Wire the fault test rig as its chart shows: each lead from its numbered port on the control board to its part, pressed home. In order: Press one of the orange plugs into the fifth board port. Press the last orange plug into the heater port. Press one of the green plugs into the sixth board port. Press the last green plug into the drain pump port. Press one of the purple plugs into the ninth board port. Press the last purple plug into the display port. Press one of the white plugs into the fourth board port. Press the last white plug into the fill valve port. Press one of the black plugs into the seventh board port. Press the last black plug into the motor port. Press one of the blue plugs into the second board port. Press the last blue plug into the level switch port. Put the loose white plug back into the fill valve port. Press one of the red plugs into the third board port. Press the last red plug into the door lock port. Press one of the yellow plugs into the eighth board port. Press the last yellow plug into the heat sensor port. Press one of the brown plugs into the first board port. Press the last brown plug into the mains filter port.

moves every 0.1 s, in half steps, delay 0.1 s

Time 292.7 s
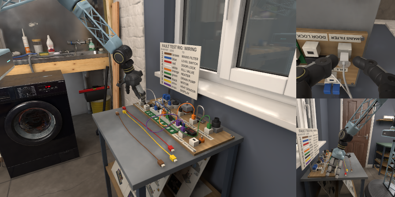C522 R483602505530594515455500589024t500475676i530625657m500523678r470625657e384451492

Rt500505500m500495500
Rt500505500m500495500
Rt500500499m500495500
Rt500499500m500495500
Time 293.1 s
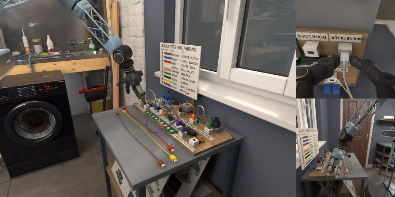C522 R483602505530594515455500589014t500479676i530625657m500517678r470625657e384451492

Rm500495500
Rt500504499m500496499
Rt500513495i500496504m500485493r500496504
Rt500521491i500493506m500474486r500493506
Rt500523490i500493506m500470483r500493506
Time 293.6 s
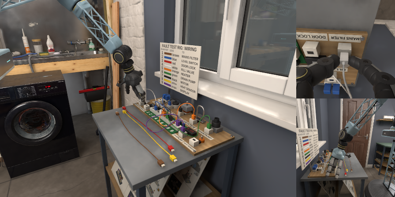C522 R483602505530594515455500589011t500479676i530623658m500513678r470623658e384451492

Ri500492506m500470484r500492506
R500482500i500492506r500492506
R500462500i500492506r500492506
R503436500i500492505r500492505
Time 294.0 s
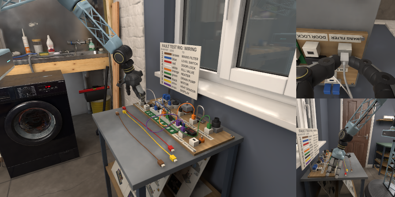C522 R483600505530594515455500589009t500481675i530614666m500513678r470614666e384449491

R504422501i500492505m500469483r500492505
R518418503502500501500i500492505r500492505
R533416509i500492505r500492505
R560434510502500501500i500492504r500493504
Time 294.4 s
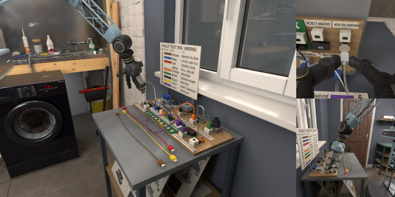C522 R486584506530594516455499589009t500481675i530605672m500513678r470605672e381439487

R586464512503500502500
R602500514
R598526513503500502500i500496502r500498501
R573556509504500501500
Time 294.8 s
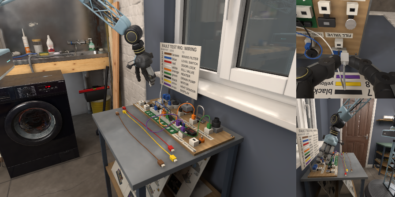C522 R504578508529594517455497589009t500481675i530598675m500513678r470599675e393446487

R546580505
R525584504
R512566501
R503538502
